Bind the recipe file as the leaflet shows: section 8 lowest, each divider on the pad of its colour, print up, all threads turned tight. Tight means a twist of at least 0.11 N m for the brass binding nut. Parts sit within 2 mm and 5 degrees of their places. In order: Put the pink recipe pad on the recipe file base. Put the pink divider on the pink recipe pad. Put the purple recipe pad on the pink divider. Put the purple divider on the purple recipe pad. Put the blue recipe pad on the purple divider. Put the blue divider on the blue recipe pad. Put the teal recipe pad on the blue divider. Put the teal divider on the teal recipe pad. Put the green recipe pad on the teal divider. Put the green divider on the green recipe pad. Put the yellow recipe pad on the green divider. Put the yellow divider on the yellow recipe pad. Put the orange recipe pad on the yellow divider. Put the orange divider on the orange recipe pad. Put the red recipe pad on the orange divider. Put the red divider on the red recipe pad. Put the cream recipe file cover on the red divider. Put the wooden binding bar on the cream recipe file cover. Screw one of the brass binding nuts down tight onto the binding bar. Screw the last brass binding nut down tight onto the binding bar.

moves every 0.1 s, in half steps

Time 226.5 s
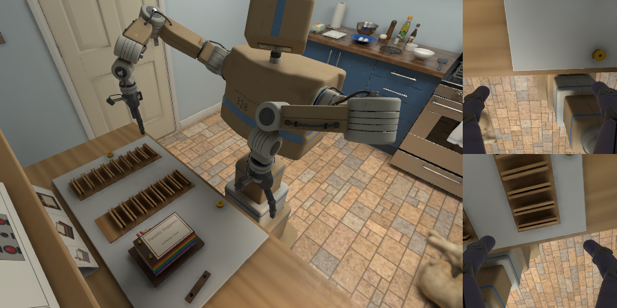C542 R406647459500600500449500586109t500436647i500563647e424562508 L523652366500600500428500570126t500572646i500429647e570562348

L527498509
L511498505
hold
hold
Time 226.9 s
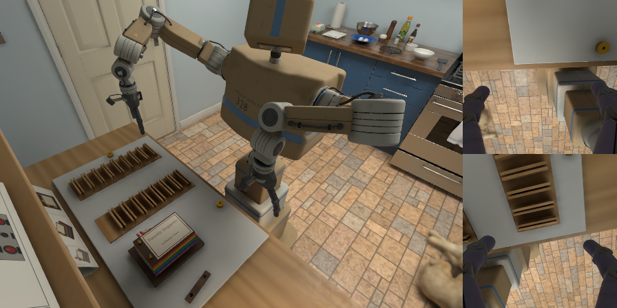C542 R406647459500600500449500586110t500436647i500563647e424562508 L525652367501600502428499570126t500572646i500429647e572562347

L504498502
B500500501
B499501507
B496503520
B494505534
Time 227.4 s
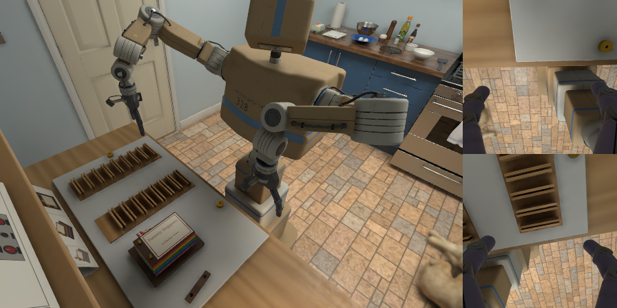C542 R406647455500600500446500584110t500436647i500563647e424562505 L528652366502600502426500568126t500572646i500429647e576562348

B492506547
B489507557
B487508567
B487509572
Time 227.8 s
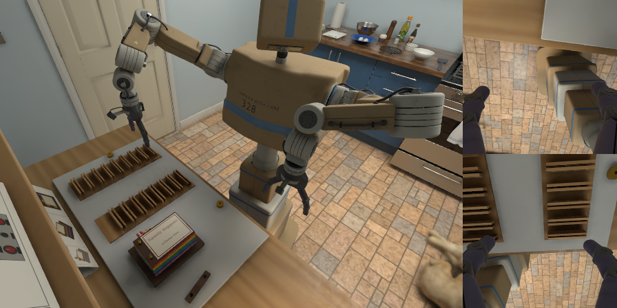C542 R415647435500600500433500575110t500436647i500563647e423562486 L549652367501600503416499555126t500572646i500429647e599562357

B486510575
R502498501 B486509574
B487509573
B488508566
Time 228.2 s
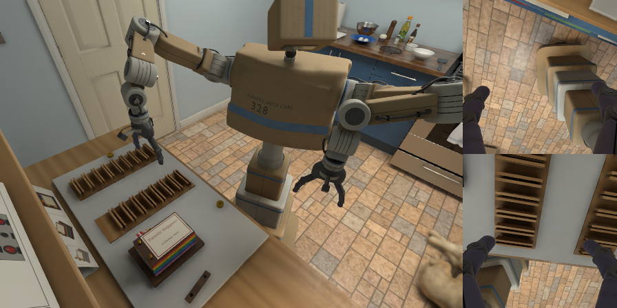C542 R431647409500600501419500558110t500436647i500563647e428562462 L577652372500600503407499536126t500572646i500429647e627562373

B489507558
B492506546
B495504532
B497503518
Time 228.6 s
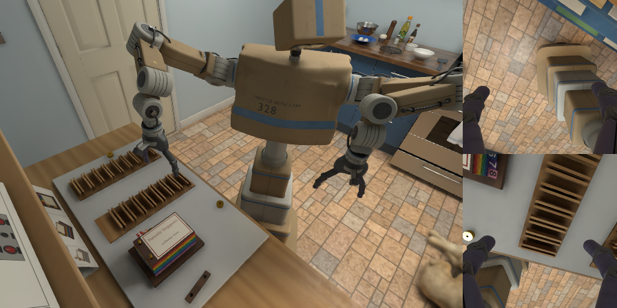C542 R444647395500600501412499547110t500436647i500563647e433562446 L593652379500600503402499522126t500572646i500429647e643562387

B499501509
B501500513
B502500526
B504501539
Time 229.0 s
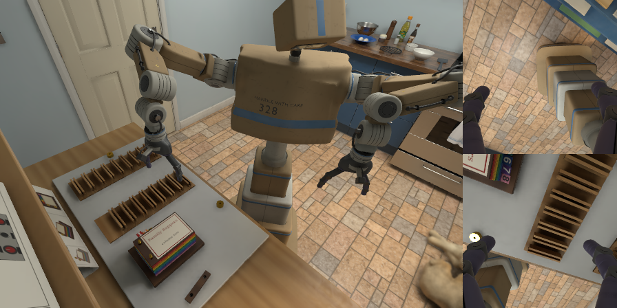C542 R447647389500600500409500542110t500436647i500563647e435562440 L598652381500600503401500517126t500572646i500429647e647562391

B505501551
B506502561
B507502571
B507502574
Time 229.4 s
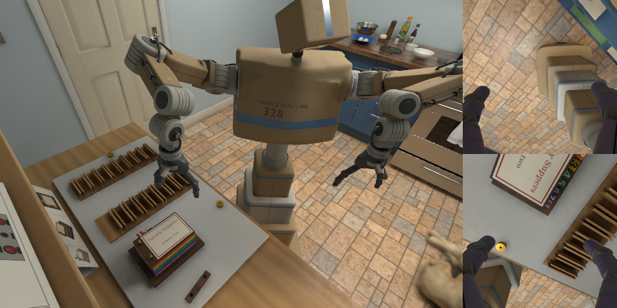C542 R464647368500600500403500525110t500436647i500563647e442562416 L613652386499600503400499499126t500572646i500429647e660562405

B506502574
B506502574
B506502568
B506502562
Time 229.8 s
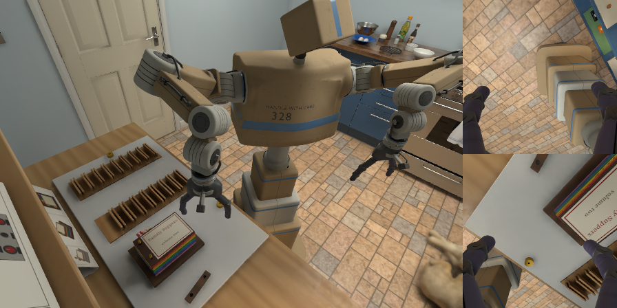C542 R488647348500600500400500504110t500436647i500563647e457562390 L630652397499600502402499478126t500572646i500429647e672562426

B505501551
B504501539
B502501525
hold
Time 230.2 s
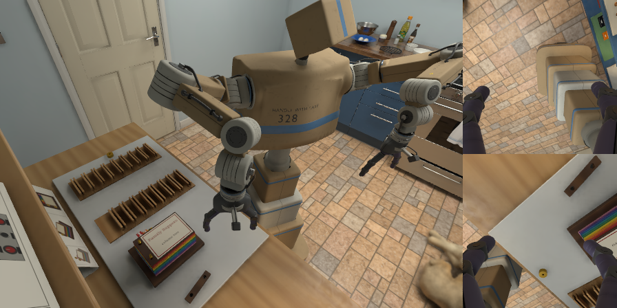C542 R503647339500600500400500492110t500436647i500563647e467562377 L639652405498600502406499467126t500572646i500429647e676562438

hold
hold
hold
hold
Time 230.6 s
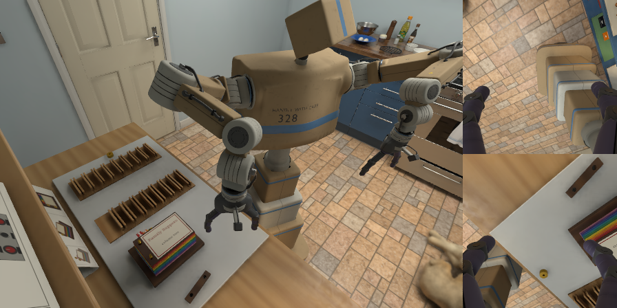C542 R503647339500600500400500492110t500436647i500563647e467562377 L638652405499600502406499466126t500572646i500429647e677562439

hold
hold
R496502498500516500500
R490508492500534500500
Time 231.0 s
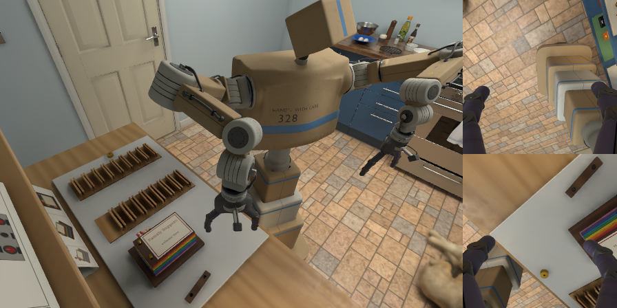C542 R503647338500600500400500496110t500436647i500563647e467562376 L639652405499600502406499466126t500572646i500429647e676562438

R483518484500556500500
R476524479500574500500
R470532473499588502500
R465536469497592501500
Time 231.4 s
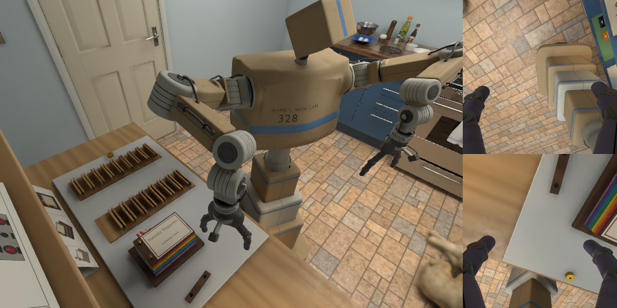C542 R498653333500600501411499546110t500436647i500563647e466568374 L638652405499600502406499466126t500572646i500429647e676562438

R462540465497592501500
R460540464497592501500
R461540463497592501500
R461540463497592501500
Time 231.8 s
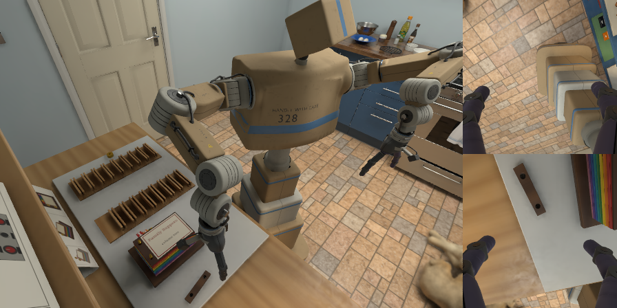C542 R490662325500600501461500592110t500436647i500563647e466576370 L638652405499600502406499466126t500572646i500429647e676562439

R462540465499590502500
R466538467499588502500
R472534473497580501500
R478530480497570501500
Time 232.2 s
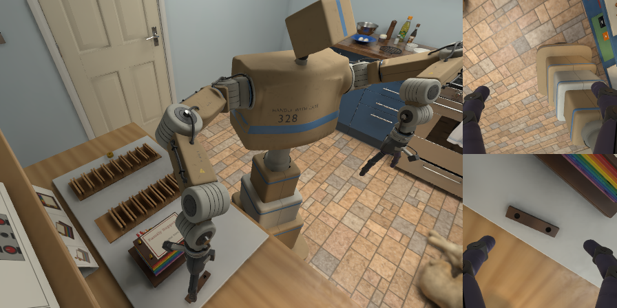C542 R482671317500600501525499597110t500436647i500563647e470585367 L638652405499600502406499466126t500572646i500429647e676562439

R487520488497556501500
R493514495498544499500
R497506501498526499500
hold
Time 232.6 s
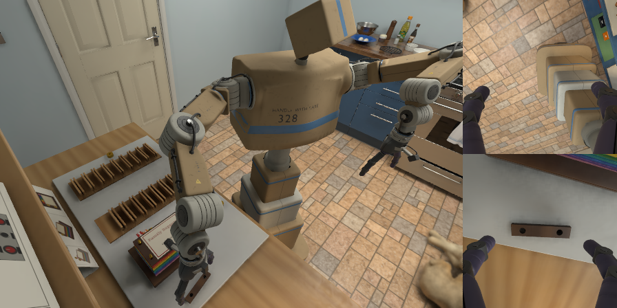C542 R480675315500600500555499583110t500436647i500563647e471589366 L638652405499600502406499466126t500572646i500429647e676562439

hold
R503516503499500502500
R504536506e513518495
R504544506500502500500
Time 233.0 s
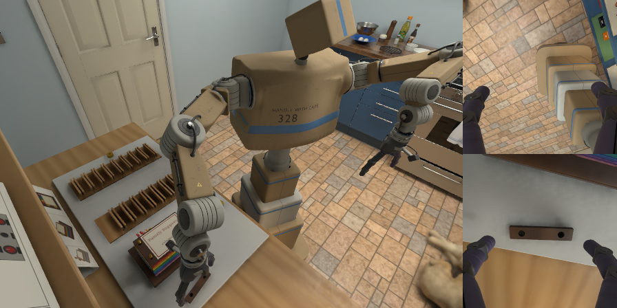C542 R480679315499600500556500583110t500436647i500563647e471591365 L638652405499600502406499466126t500572646i500429647e676562438

R504540506
R503528503
R500514504
R501502503
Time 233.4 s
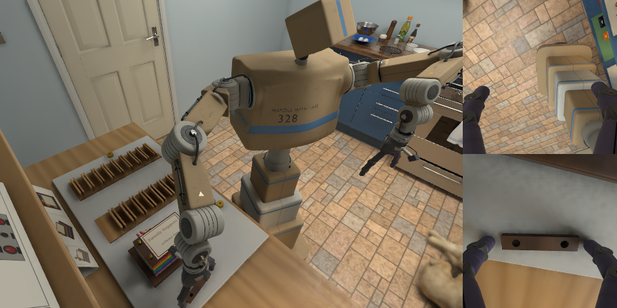C542 R481686315500600500556500583110t500436647i500563647e472594365 L638652405499600502406499466126t500572646i500429647e676562439

hold
hold
R500498504500498500500t500506500i500495500
Rt500512500i500488500
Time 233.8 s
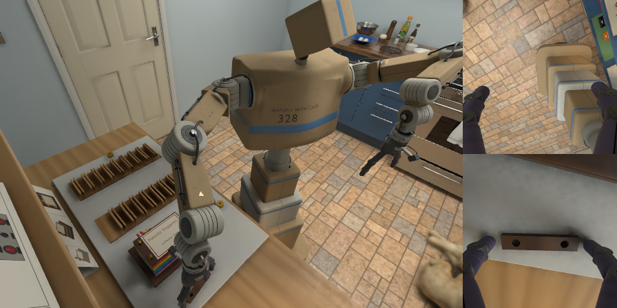C542 R481686315500600500556500583106t500438646i500561647e472594365 L638652405499600502406499466126t500572646i500429647e676562438

R500496506499498502500
Rt500509500i500495500
Rt500501500
R500498504t500496500i500493501
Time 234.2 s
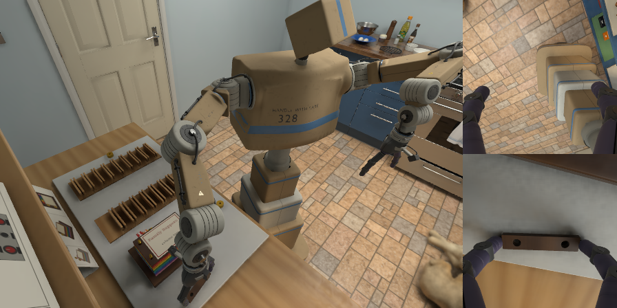C542 R481686315499600500555500583094t500445646i500556646e472594365 L638652405499600502406499466126t500572646i500429647e676562438

Rt500500501i500487501
Rt500505501i500484501
Rt500509500i500483500
Rt500511500
R501496503i500484500
R501488503
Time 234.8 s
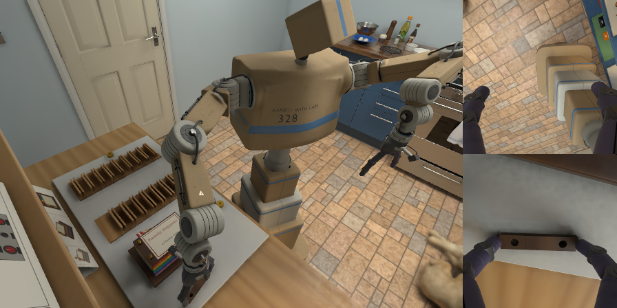C542 R481686315500600500555500583091t500444646i500552647e472594365 L639652405499600502406499466126t500572646i500429647e676562438

R501476503498502499500
R502460505498498499500
R503448508500488500500
R508438512500464500500
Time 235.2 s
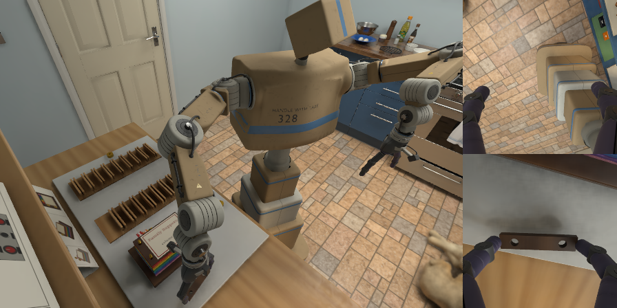C542 R481679315500600500552500585091t500444646i500552647e470590366 L638652405499600502406499466126t500572646i500429647e676562439

R513436516502442501500
R518438520502432501500
R524436525500426500500
R528442533500422500500
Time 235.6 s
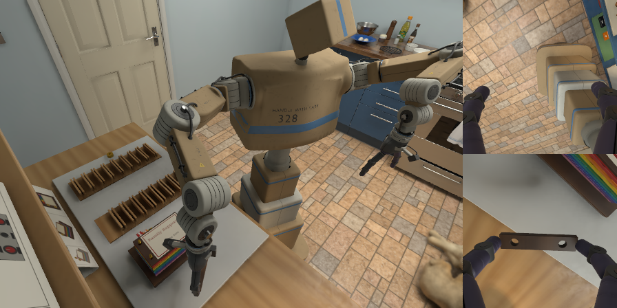C542 R484666319500600499508501600091t500444646i500552647e467581369 L638652405499600502406499466126t500572646i500429647e676562438

R534442540500412500500e498452514
R540448544502406501500e502452516
R547452549502400501500
R548458552502400501500
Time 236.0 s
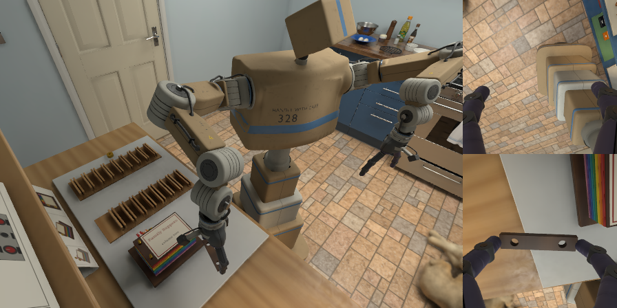C542 R492656327500600499443501582091t500444646i500552647e465571373 L638652405499600502406499466126t500572646i500429647e676562438

R548460552503400499500
R544464546503406499500
R536470538502412501500
R527478530500418500500
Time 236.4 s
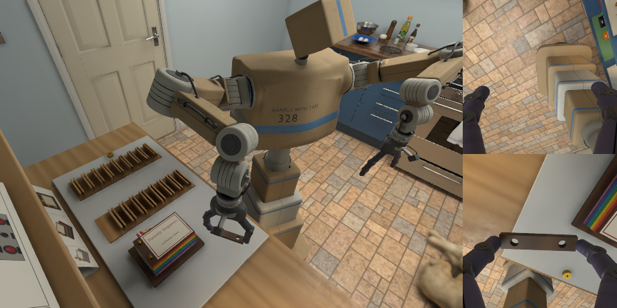C542 R501648337499600499403500526091t500444646i500552647e466565376 L638652405499600502406499466126t500572646i500429647e676562438

R518484520501430498500e510482506
R507492509503458499500
R502496505
hold
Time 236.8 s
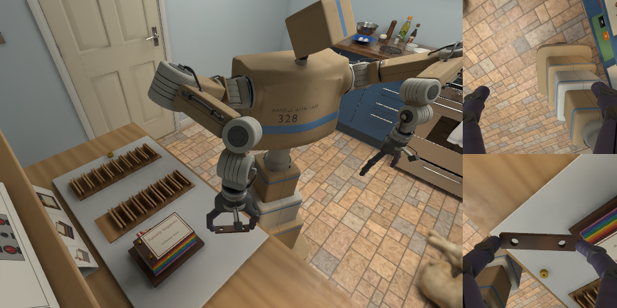C542 R503647339500600500400500492091t500444646i500552647e467562377 L639652405499600502406499466126t500572646i500429647e676562439

hold
hold
R499488502e499502493 L501490503e505506493
R499474502e496498490 L501474503e510504491
R501460503e496488490 L501460503e511496489
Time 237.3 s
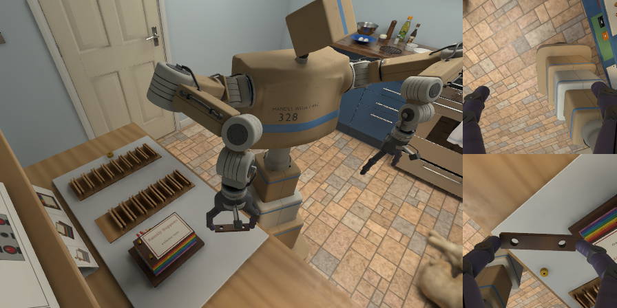C542 R503644339500600500400500492091t500444646i500552647e466562376 L639649405498600502406499466126t500572646i500429647e678563438

R501448503e497480490 L498448504e508486490
R500444504e499476491 L500446504e506480491
R500448504e501472492 L500450504e503478493
R501456503e505468493 L499458502e501478492
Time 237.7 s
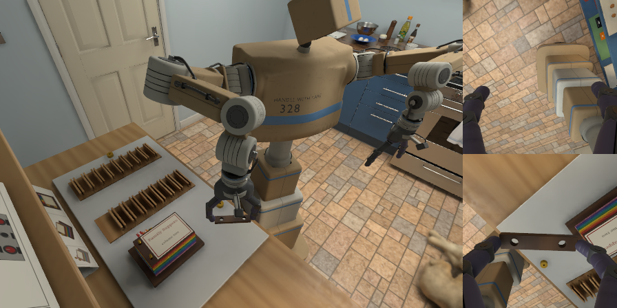C542 R503634339500600500400500492091t500444646i500552647e465557375 L639639405498600502406499466126t500572646i500429647e680559437

R501458503e504464495 L499460502e501476492
R501458503e503462497 L501458503e500472494
R500456504e505458498 L501454503e500466496
R500460504e505460498 L500460504e500464496
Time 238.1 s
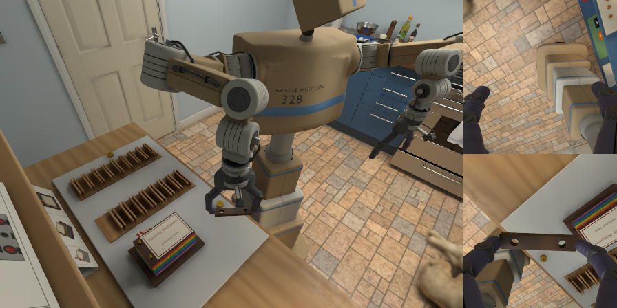C542 R503625339500600500400500492091t500444646i500552647e465548375 L639630405498600502406499466126t500572646i500429647e680552436

R501468503e504464495 L500472504e500468496
R501484503 L501486503
hold
hold
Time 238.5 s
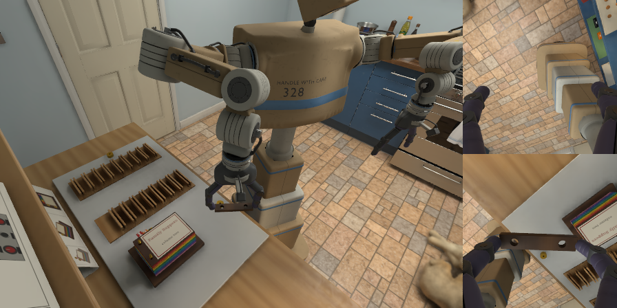C542 R503622339500600500400500492091t500444646i500552647e465544374 L639627405499600503406499466126t500572646i500429647e680548436

L498496504
hold
R498498504
R484504502498504499500e494498504
